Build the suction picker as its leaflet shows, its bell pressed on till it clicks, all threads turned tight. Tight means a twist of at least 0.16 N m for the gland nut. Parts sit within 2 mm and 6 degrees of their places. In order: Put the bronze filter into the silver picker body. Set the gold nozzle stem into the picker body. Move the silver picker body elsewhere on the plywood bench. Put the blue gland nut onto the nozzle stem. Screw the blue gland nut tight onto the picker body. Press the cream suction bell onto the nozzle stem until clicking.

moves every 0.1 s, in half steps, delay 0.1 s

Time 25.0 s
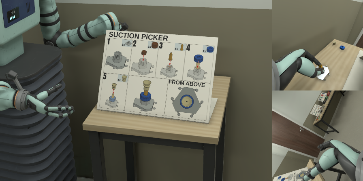C527 R437655558591490541541540418080t513490603i518589604m503590605e317654577 L500677679537577448435482426001t513470604i514451605m506463553e405664713

L526528508508488470500t502486495i501515494
L521536513513490477500t502485494i502515494
L513542511513494485500e496498504
L506528506
hold
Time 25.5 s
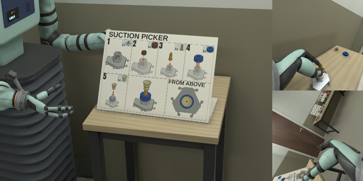C527 R437655558591490541541540418080t513490603i518589604m503590605e317654577 L506686681555571456439500421000t515470604i515451605m506463553e401664714

hold
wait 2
L500498500
L500500500502500500500
L498502498504500500500
L496504496504500500500
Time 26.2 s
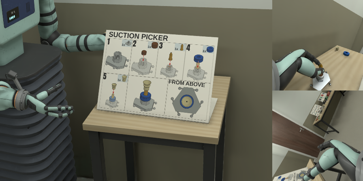C527 R437655558591490541541540418080t513490603i518589604m503590605e317654577 L506687681556571457439500421000t515470604i515451605m506463553e401664714

L496506498
L498506500502500500500
L500506500
L500504500
hold
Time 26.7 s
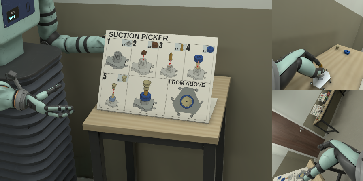C527 R437655558591490541541540418080t513490603i518589604m503590605e317654577 L506689680556572459439502421000t515470604i515451605m506463553e401664713

hold
hold
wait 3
L498496500
hold
hold
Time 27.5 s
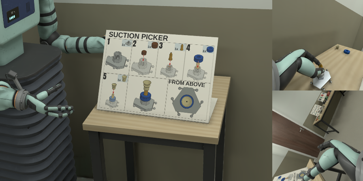C527 R437655558591490541541540418080t513490603i518589604m503590605e317654577 L505690680556572459439502421000t515470604i515451605m506463553e401664713

hold
Lt501489496i501512495
Lt500496499i500504499
Lt500501500i500499500
Lt500501500i500499500
Lt500502500i500498500
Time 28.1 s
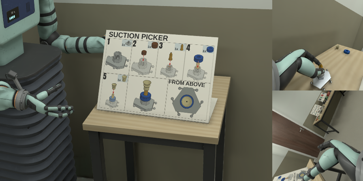C527 R437655558591490541541540418080t513490603i518589604m503590605e317654577 L505690680556572459439502421003t514471604i515450606m506463553e400664713

Lt500502500i500498500
Lt500506500i500494500m500500501
Lt500510500i499490500m500501505
Lt499509500i498491500m500500506
Lm500500506
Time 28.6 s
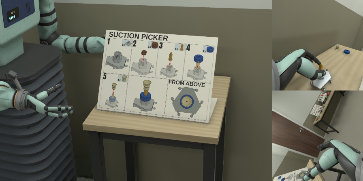C527 R437655558591490541541540418080t513490603i518589604m503590605e317654577 L505690680556572459439502421014t514479604i515442606m506463555e400664713

Lm500500505
hold
Li499500500m500500503
hold
hold
L500506500502500504500t499503500i500498500
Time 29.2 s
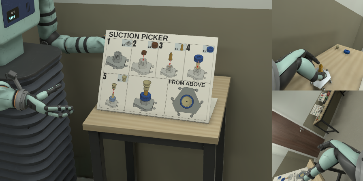C527 R437655558591490541541540418080t513490603i518589604m503590605e317654577 L505690680556572459439502421020t513483604i513438606m506463562e400664713

L502512500505500510500
L502512498507500512500
L502514498507500512500t500501500
L502514500507500512500e518500499
L502512500505500510500e520498505
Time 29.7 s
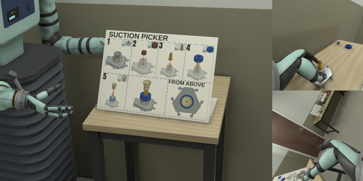C527 R437655558591490541541540418080t513490603i518589604m503590605e317654577 L506694680548579463439500421023t513485604i513436606m506463562e403665711

L500506500504500506500e512500505
hold
hold
hold
Lt500497500i500504500
Lt500495500i500506500
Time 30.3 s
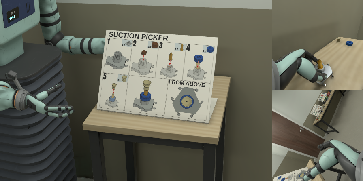C527 R437655558591490541541540418080t513490603i518589604m503590605e317654577 L506695680545582465439500421023t513485604i513436606m506463563e406665712

Li500506500
Lt500496500i500506500
Lt500496500i500506500
Li500506500
Lt500496500i500501499
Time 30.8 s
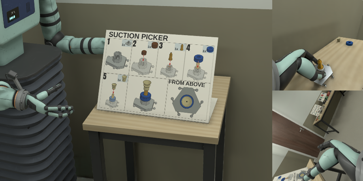C527 R437655558591490541541540418080t513490603i518589604m503590605e317654577 L506695680545582465439500421013t513480604i513445606m506463562e406665712

Lt500498500i501505499
L500498500t501490497i502513496m500500498
Lt501483495i503520493m500500497
Lt502480493i504521492
Lt502479493m500500497
Li502520492m500500497
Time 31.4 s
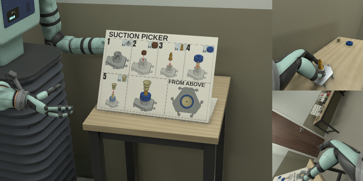C527 R437655558591490541541540418080t513490603i518589604m503590605e317654577 L506695680545582465438500421010t513478604i518448606m506463560e406665712

Lt503481494i496520491
Li496521491m500500497
L498492500
L492468502498500502500t504480494i503520492m500500497
L480444499496502504500
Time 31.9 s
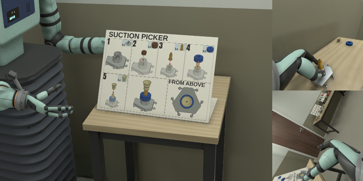C527 R437655558591490541541540418080t513490603i518589604m503590605e317654577 L505694680545582464438499421010t513478604i513448605m506463556e406665712

L448448495492508508500e463496512
L418466491487514509500m500499498e440490528
L403484482490514503500e426484536
L400496472496512500500e420480531
L407500454500514498500e436480524
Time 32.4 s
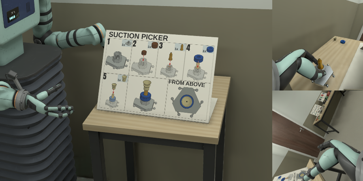C527 R437655558591490541541540418080t513490603i518589604m503590605e317654577 L486685677538581454432491427011t515478604i513447605m506462553e393663716

L416500439502518500500e453482515
L424500431502524502500e464488504
L428498426502528504500t500480493e474492498
L428496426500530504500e482494503
L426492427500534504500e487492509
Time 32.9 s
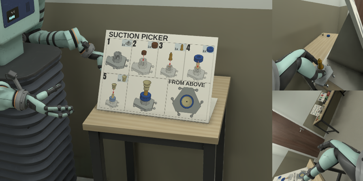C527 R437655558591490541541540418080t513490603i518589604m503590605e317654577 L464685659527582449419492443011t514478604i513447605m506462553e380659719

L426490429500536504500e493494512
L428488432498538504500e499498510
L436488428498538502500e510504503
L451486421498538502500e525512487
L479484413498534500500e542524462
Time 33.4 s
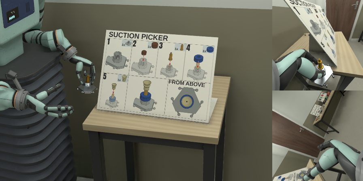C527 R437655558591490541541540418080t513490603i518589604m503590605e317654577 L444682639507582444404490473011t514478604i513447605m506462553e379658720

L508486406498530500500e573534448
L536490408496522500500e611532449
L561494418496514498500e635522454
L576504428498506498500e629508456
L582514441498498498500e617496459
